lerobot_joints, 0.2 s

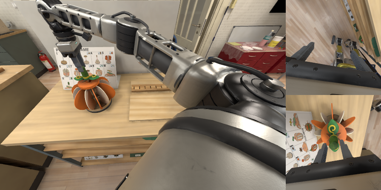R joints 98 15 -84 40 -92 101 151, 605 -176 269, 0 0 -100, -82 58 -1, 38. L joints 112 71 -82 134 -64 105 -113, 280 250 302, 0 0 -100, 0 -100 0, 110. Torso joints 447. Base. Head -48 45. Camera 95 -60 503, 47 -52 -71, -74 -67 0
{"right_j1.pos": 97.9, "right_j2.pos": 14.7, "right_j3.pos": -84.0, "right_j4.pos": 39.8, "right_j5.pos": -91.6, "right_j6.pos": 100.9, "right_j7.pos": 150.5, "right_grip.pos": 34, "left_j1.pos": 112.3, "left_j2.pos": 70.9, "left_j3.pos": -82.1, "left_j4.pos": 134.1, "left_j5.pos": -63.9, "left_j6.pos": 105.1, "left_j7.pos": -112.7, "left_grip.pos": 100, "t1.pos": 447.2, "forward.pos": 0.0, "left.pos": 0.0, "turn_left.pos": 0.0, "pan.pos": -47.9, "tilt.pos": 45.1}

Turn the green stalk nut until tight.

{"right_j1.pos": 100.3, "right_j2.pos": 16.9, "right_j3.pos": -83.1, "right_j4.pos": 44.4, "right_j5.pos": -90.4, "right_j6.pos": 103.9, "right_j7.pos": 148.1, "right_grip.pos": 34, "left_j1.pos": 112.3, "left_j2.pos": 70.8, "left_j3.pos": -82.1, "left_j4.pos": 134.1, "left_j5.pos": -63.9, "left_j6.pos": 105.1, "left_j7.pos": -112.6, "left_grip.pos": 100, "t1.pos": 447.1, "forward.pos": 0.0, "left.pos": 0.0, "turn_left.pos": 0.0, "pan.pos": -47.8, "tilt.pos": 45.1}
